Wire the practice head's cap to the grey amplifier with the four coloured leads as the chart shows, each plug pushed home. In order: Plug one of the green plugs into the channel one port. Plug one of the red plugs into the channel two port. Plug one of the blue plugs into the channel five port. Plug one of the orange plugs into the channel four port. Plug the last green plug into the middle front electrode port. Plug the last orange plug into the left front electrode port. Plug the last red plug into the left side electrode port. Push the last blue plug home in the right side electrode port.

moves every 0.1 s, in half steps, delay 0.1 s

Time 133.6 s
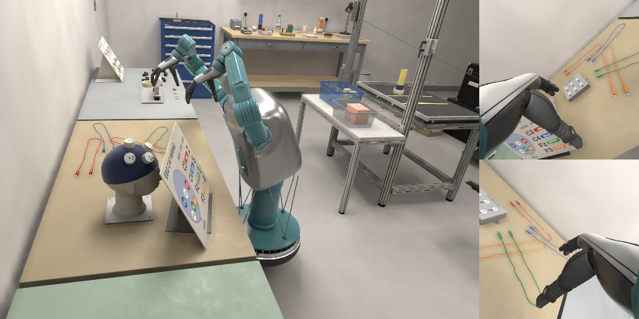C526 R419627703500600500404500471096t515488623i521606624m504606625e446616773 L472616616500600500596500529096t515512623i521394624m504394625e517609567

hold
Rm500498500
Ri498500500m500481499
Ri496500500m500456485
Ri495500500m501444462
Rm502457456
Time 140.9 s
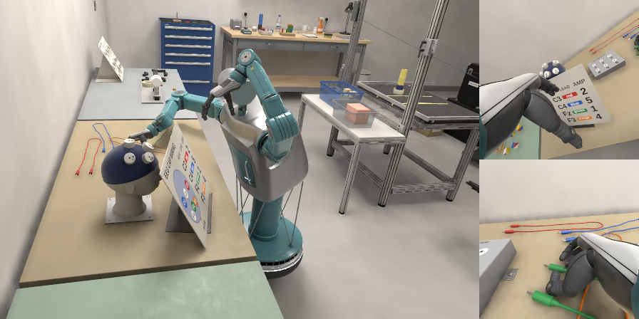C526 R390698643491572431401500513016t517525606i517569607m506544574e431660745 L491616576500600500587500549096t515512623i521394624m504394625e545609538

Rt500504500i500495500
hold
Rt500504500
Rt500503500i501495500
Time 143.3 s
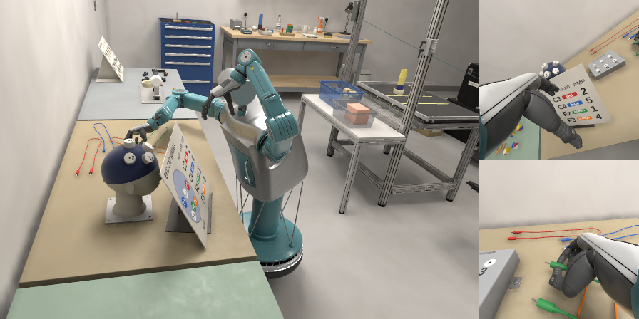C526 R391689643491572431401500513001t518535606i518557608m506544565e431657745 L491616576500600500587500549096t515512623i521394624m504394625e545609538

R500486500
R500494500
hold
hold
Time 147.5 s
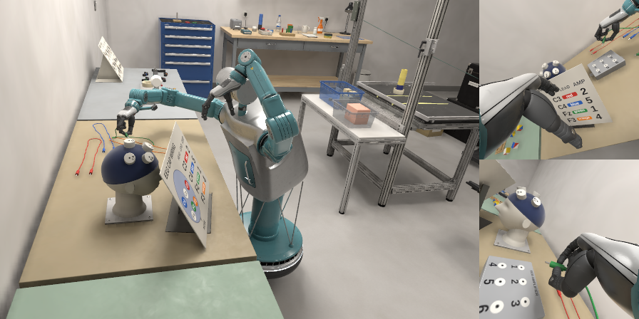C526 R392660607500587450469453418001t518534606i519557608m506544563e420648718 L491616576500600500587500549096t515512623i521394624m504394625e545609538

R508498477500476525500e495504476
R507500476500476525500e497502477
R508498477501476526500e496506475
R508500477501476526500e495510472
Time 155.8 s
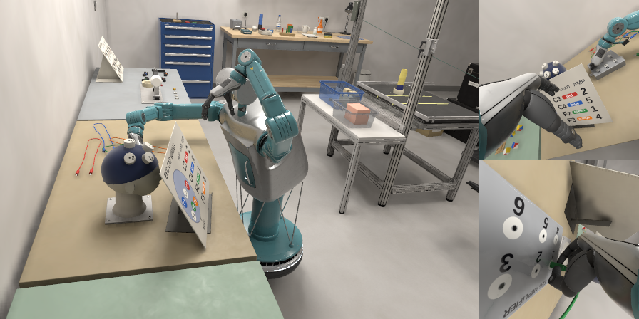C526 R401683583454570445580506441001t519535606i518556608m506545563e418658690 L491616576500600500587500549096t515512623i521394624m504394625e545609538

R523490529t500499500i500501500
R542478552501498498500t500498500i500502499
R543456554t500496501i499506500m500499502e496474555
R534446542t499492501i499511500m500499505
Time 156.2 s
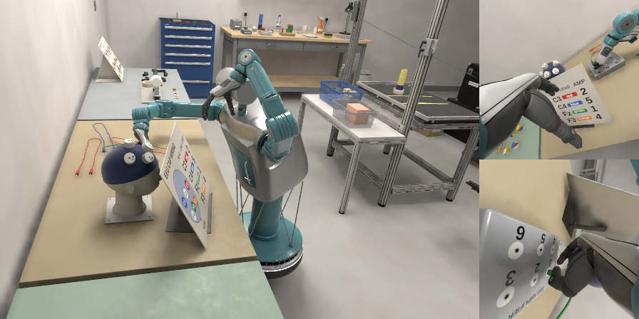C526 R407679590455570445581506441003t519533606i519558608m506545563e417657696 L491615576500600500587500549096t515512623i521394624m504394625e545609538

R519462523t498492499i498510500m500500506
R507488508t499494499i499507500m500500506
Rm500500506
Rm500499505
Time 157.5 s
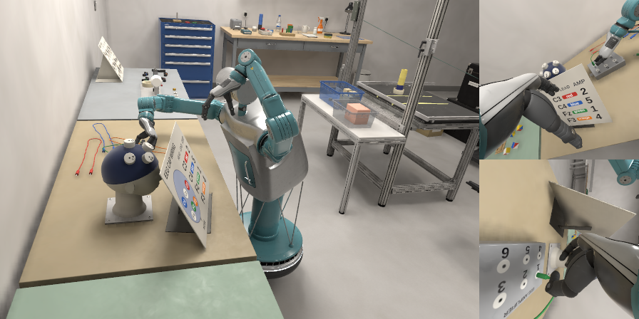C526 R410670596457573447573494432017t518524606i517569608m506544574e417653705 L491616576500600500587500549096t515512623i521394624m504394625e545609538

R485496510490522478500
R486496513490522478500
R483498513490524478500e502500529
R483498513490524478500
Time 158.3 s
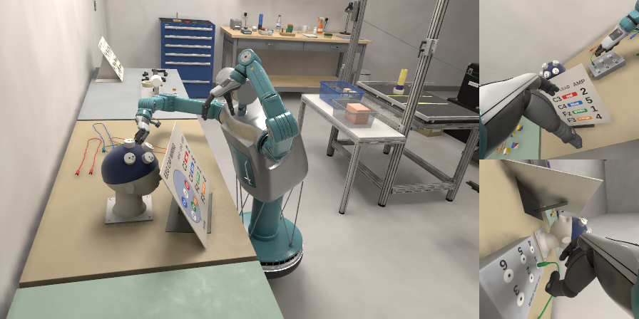C526 R403668602464578449539462416017t518524606i517569608m506544574e419655716 L491616576500600500587500549096t515512623i521394624m504394625e545609538

R477498519490524478500
R475498523490524478500
R475500523490526478500
R475502523491526476500
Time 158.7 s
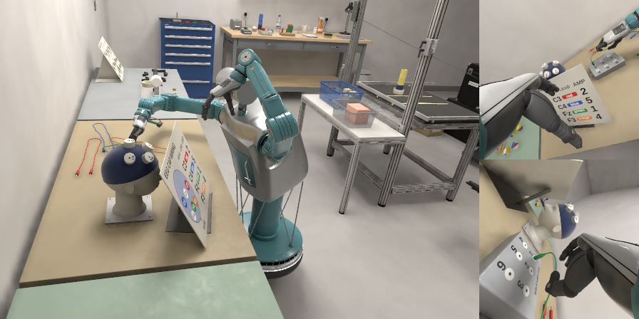C526 R399668606467579449519452414017t518524606i517569608m506544574e420656720 L491616576500600500587500549096t515512623i521394624m504394625e545609538

R473500526491524476500
R474500529490524478500
R474502529490524478500
R474504529490526478500e509504524
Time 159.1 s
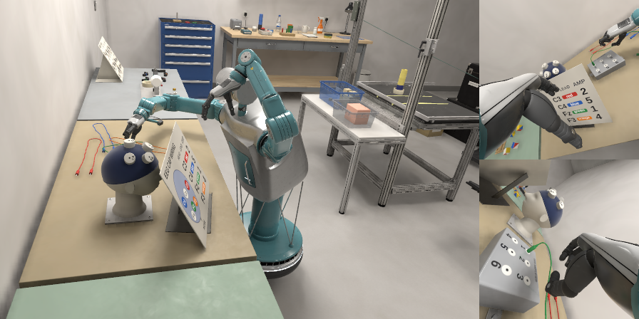C526 R393669613472581448491444418017t518524606i517569608m506544574e422659727 L491616576500600500587500549096t515512623i521394624m504394625e545609538

R473504531491526476500
R474504534491524476500
R474504534490524478500
R473506535491526479500
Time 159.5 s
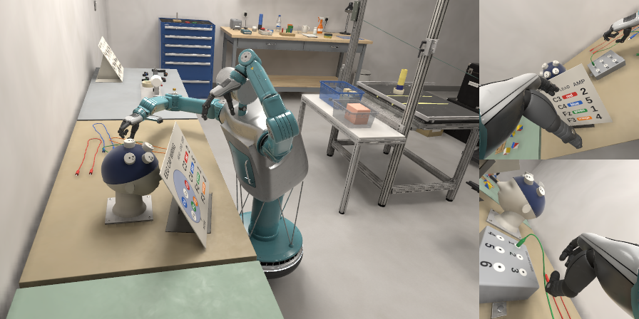C526 R388669619476581447466442426017t518524606i517569608m506544574e424660733 L491616576500600500587500549096t515512623i521394624m504394625e545609537

R472504537490526478500
R474506538491526476500
R475506539491526476500
R477508540490524478500
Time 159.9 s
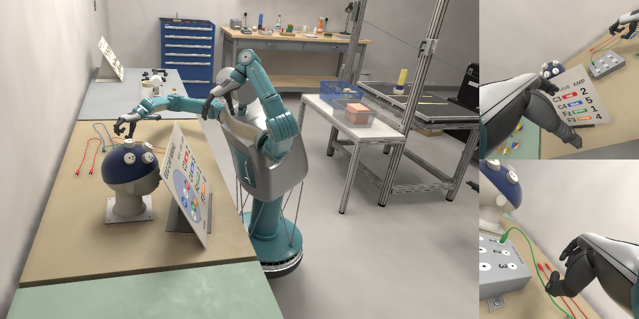C526 R382671628479581445443444440017t518524606i517569608m506544574e427662737 L491616576500600500587500549096t515512623i521394624m504394625e545609538

R476510542491524479500
R476510542491526479500
R478510543490526478500
R477508544490524478500
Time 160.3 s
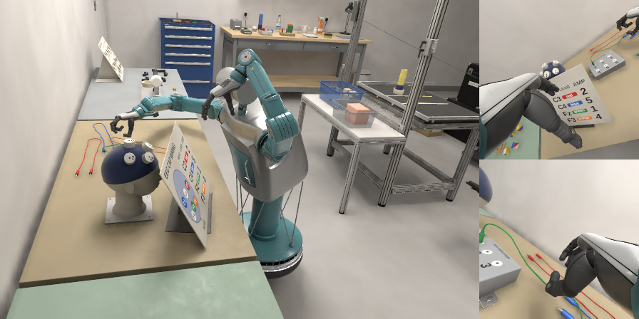C526 R378672635482580443427450454017t518524606i517569608m506544574e429663741 L491616576500600500587500549096t515512623i521394624m504394625e545609538

R479510545491524476500
R479512548492526477500
R480512546491526479500e516490525
R482512547490524478500
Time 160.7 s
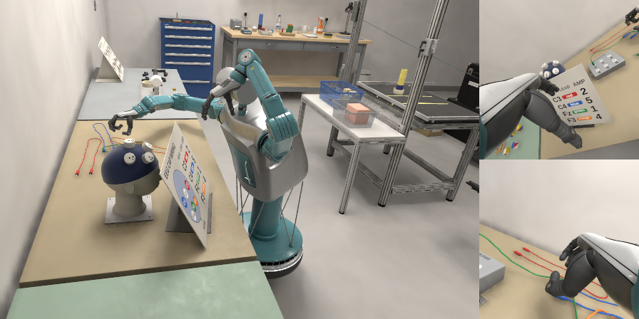C526 R373674645484578440412461473017t518524606i517569608m506544574e432663746 L491616576500600500587500549096t515512623i521394624m504394625e545609538

R484512548490524478500
R484514548491526479500
R486516545491524479500
R490514538493518484500
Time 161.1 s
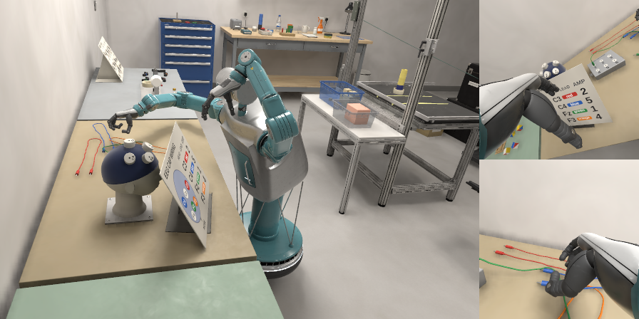C526 R370677656485576436404475493017t518524606i517569608m506544574e436661751 L491616576500600500587500549096t515512623i521394624m504394625e545609538

R493510528495514488500
R497504514
R498502503
hold
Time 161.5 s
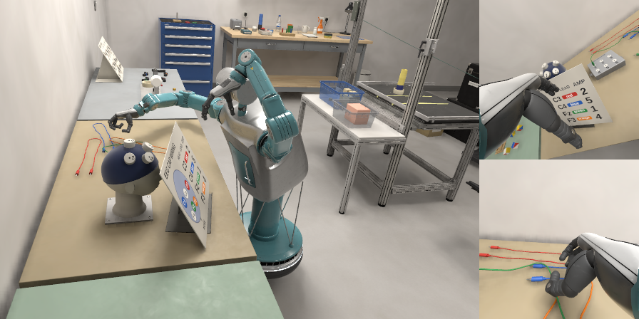C526 R368679662485574435401484504017t518524606i517569608m506544574e438661754 L491616576500600500587500549096t515512623i521394624m504394625e545609538

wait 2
B500499501
B501499503
B502498505
B503498508
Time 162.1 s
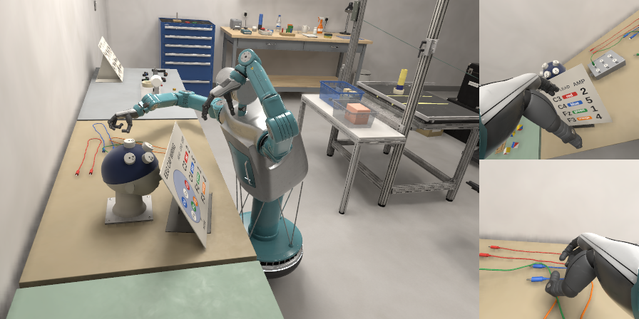C526 R368679661486575435401484503017t518524606i517569608m506544574e437661753 L491615576500600500587500549096t515512623i521394624m504394625e545609538

B504497510
B505497511
B506497512
B506496514
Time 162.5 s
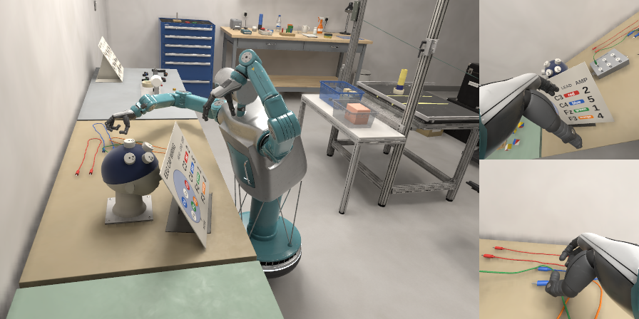C526 R366679656487575435401484500017t518524606i517569608m506544574e433661750 L491616574500600500586500552096t515512623i521394624m504394625e547609537

B506495515
B506495516
B507496516
B507496517
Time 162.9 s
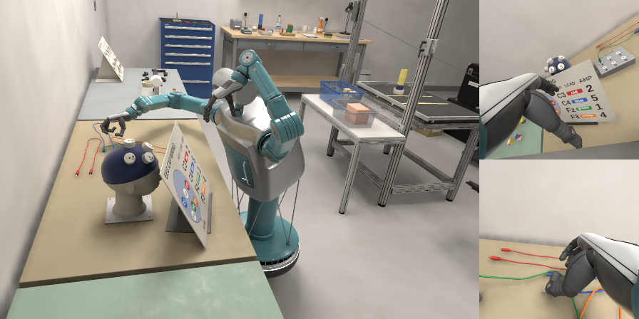C526 R364679647490575434401484496017t518524606i517569608m506544574e426661744 L492616571500600500583500556096t515512623i521394624m504394625e550609537

B507495517
B506495516
B506496515
B506496514
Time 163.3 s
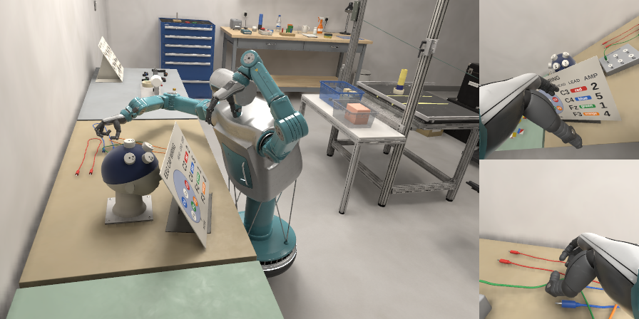C526 R362679637494575434402484491017t518524606i517569608m506544574e419661737 L494616568500600500580500560096t515512623i521394624m504394625e553609537

B505497513
B505497511
B504497509
B503498507
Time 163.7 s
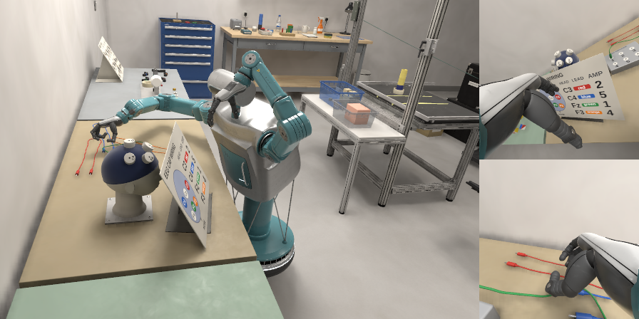C526 R360679629496575434402484487017t518524606i517569608m506544574e413661732 L496616565500600500578500563096t515512623i521394624m504394625e555609537

B502499505
B501499504
hold
hold
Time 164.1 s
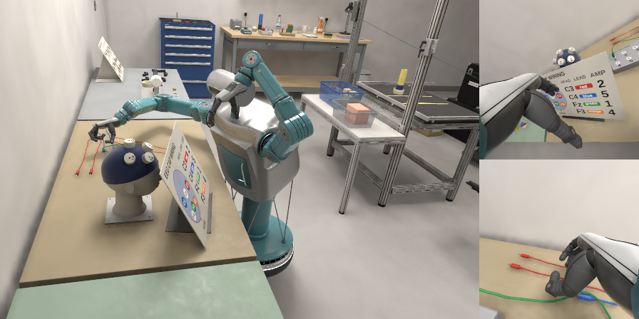C526 R360679626498575434403484485017t518524606i517569608m506544574e411661729 L496616564500600500577500564096t515512623i521394624m504394625e557609537

hold
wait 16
R499500502
R496502502500500497500
R495504503498500496500
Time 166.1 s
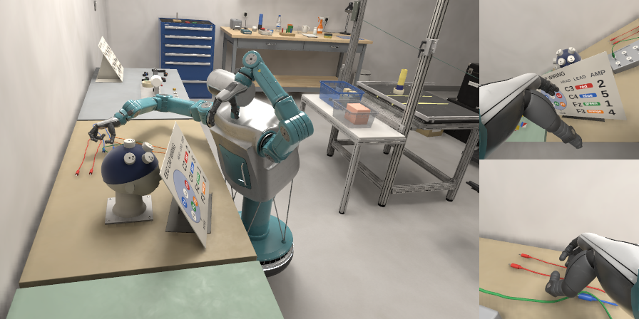C526 R360679626498575433402484485017t518524606i517569608m506544574e411661729 L496616564500600500576500564096t515512623i521394624m504394625e557609537

R495504503497502497500
R490504505496502499500
R489504504497502497500
R488504505495502496500
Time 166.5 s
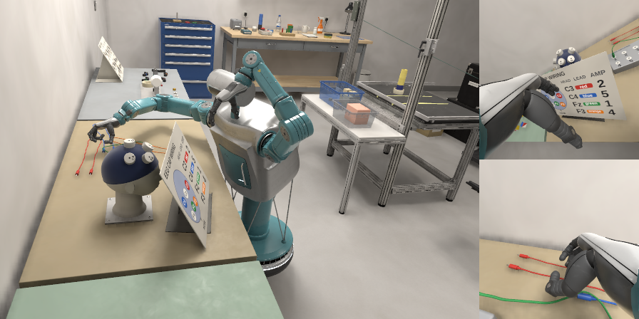C526 R358680627499573432402486486017t518524606i517569608m506544574e411661730 L496616564500600500576500564096t515512623i521394624m504394625e557609537

R485504505495502496500
R482504506495504496500
R482504503497504495500
R479502503498504496500
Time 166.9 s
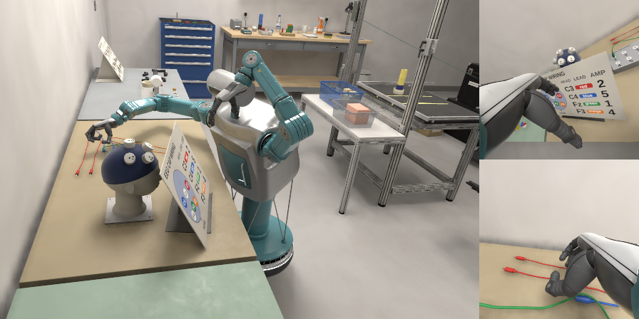C526 R355681628499571430401488488017t518524606i517569608m506544574e411661730 L496616564500600500576500564096t515512623i521394624m504394625e557609537

R479502503498504496500
R477502502498504496500
R475502502498504496500
R477502502501504496500
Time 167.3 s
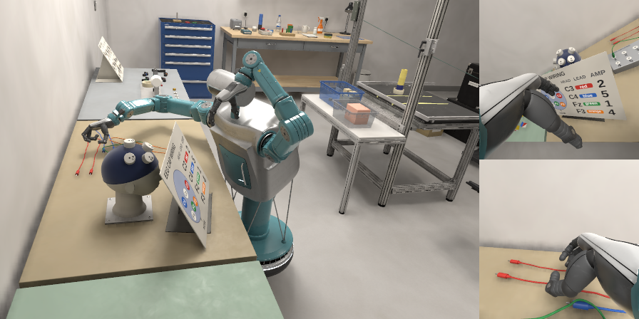C526 R351681628500570429401491491017t518524606i517569608m506544574e410662728 L496616564500600500576500564096t515512623i521394624m504394625e557609537

R484500500500504497500
R493500499
hold
hold
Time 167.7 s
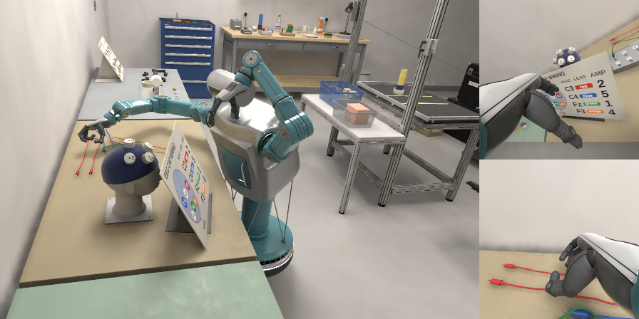C526 R347682628500570428400493494017t518524606i517569608m506544574e409662726 L496616564500600500576500564096t515512623i521394624m504394625e557609537

B500500501
B498500511
B494501528
B491502544
B489502551
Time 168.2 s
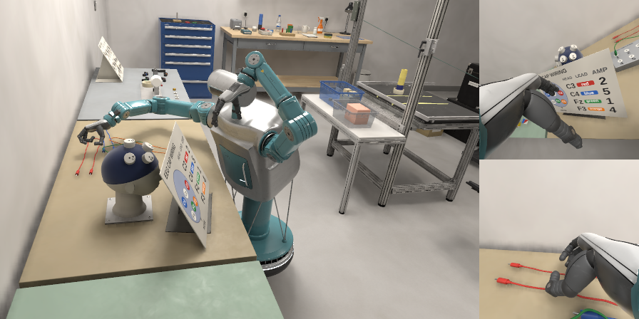C526 R351682618504570428401493488017t518524606i517569608m506544574e407662717 L504616563500600500573500569096t515512623i521394624m504394625e569609540

B490501548
B492501535
B496500517
hold
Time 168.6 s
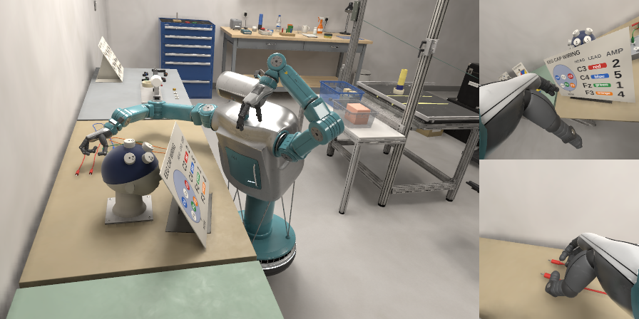C526 R363681596513570430403493476017t518524606i517569608m506544574e406662704 L521616560500600500564500577096t515512623i521394624m504394625e585609544

hold
hold
hold
hold
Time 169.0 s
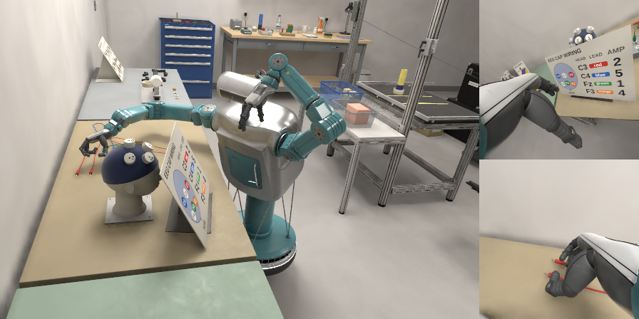C526 R363682595513570430403493476017t518524606i517569608m506544574e406662703 L521616560500600500563500577096t515512623i521394624m504394625e586609545

hold
E495500
E473500
E443500
E416500
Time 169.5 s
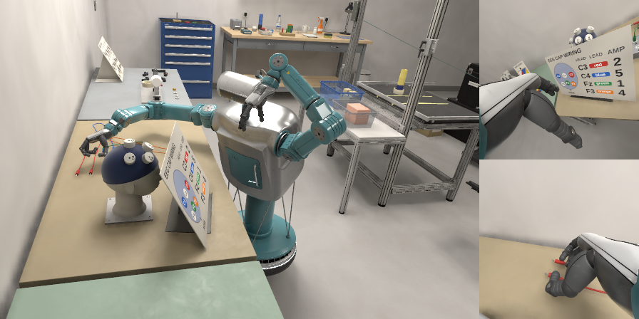C526 R363682595513570430403493475017t518524606i517569608m506544574e406662703 L521616560500600500563500577096t515512623i521394624m504394625e586609545

E406500
E418500
E447500
hold
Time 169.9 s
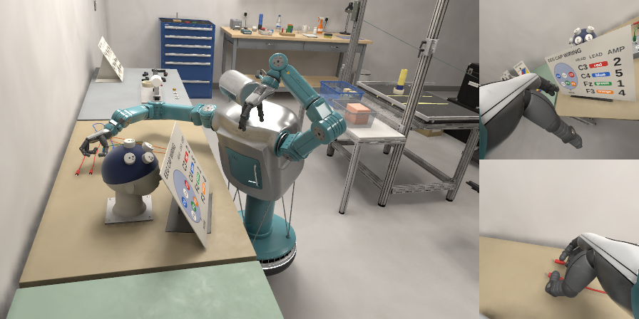C526 R363682595513570430403493475017t518524606i517569608m506544574e406662703 L521616560500600500563500577096t515512623i521394624m504394625e586609545

hold
hold
hold
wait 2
R494500500
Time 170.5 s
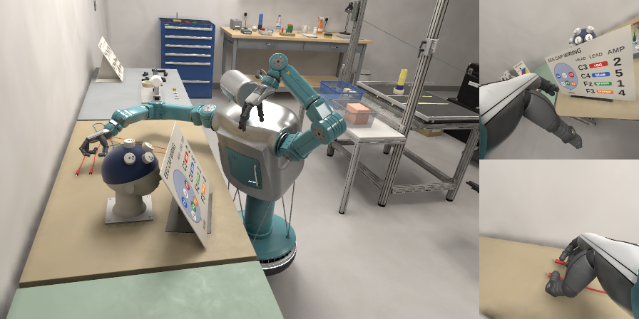C526 R363682595513570430403493475017t518524606i517569608m506544574e406662703 L521616560500600500563500577096t515512623i521394624m504394625e586609545

R486500496501502498500
R481498494502504496500
R477498492502504494500
R476500494504504495500
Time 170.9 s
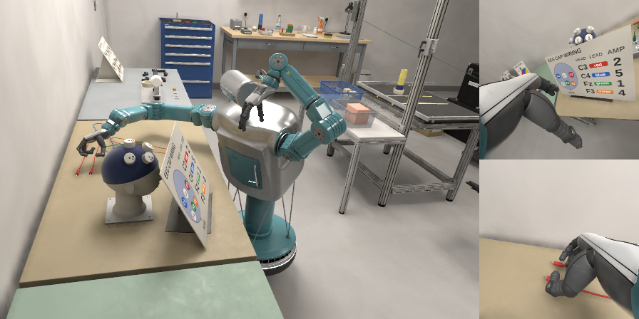C526 R359681594513570430403496477017t518524606i517569608m506544574e405663700 L521616560500600500563500578096t515512623i521394624m504394625e586609545

R476502494503506497500
R478504495503506497500
R481510494
R483516495501502498500
